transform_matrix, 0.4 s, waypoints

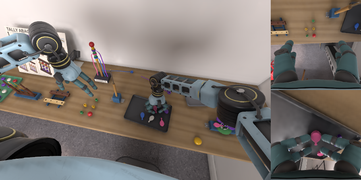R 435 -26 4, -28 -11 -95, 37 -93 0, 22, tips 19 -19 109, 19 20 109, -19 18 109, -19 -18 109. L 347 324 243, 0 0 -100, 0 -100 0, 112, tips 19 66 131, 19 -66 131, -19 -66 131, -19 66 131. Base. Camera 122 20 643, 56 14 -82, 24 -97 0
right matrix: 0.886 0.367 -0.283 0.435 0.349 -0.930 -0.115 -0.026 -0.305 0.003 -0.952 0.004; gripper: 0.022; thumb: 0.019 -0.019 0.109; index: 0.019 0.020 0.109; middle: -0.019 0.018 0.109; ring: -0.019 -0.018 0.109
left matrix: 1.000 0.000 -0.002 0.347 0.000 -1.000 -0.002 0.324 -0.002 0.002 -1.000 0.243; gripper: 0.112; thumb: 0.019 0.066 0.131; index: 0.019 -0.066 0.131; middle: -0.019 -0.066 0.131; ring: -0.019 0.066 0.131
base: 0.000 0.000 0.000

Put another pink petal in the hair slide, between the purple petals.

right matrix: 0.888 0.359 -0.288 0.433 0.341 -0.933 -0.113 -0.028 -0.309 0.002 -0.951 0.016; gripper: 0.018; thumb: 0.019 -0.016 0.109; index: 0.019 0.016 0.109; middle: -0.019 0.016 0.108; ring: -0.019 -0.016 0.108
left matrix: 1.000 0.000 -0.001 0.348 0.000 -1.000 -0.001 0.324 -0.001 0.001 -1.000 0.243
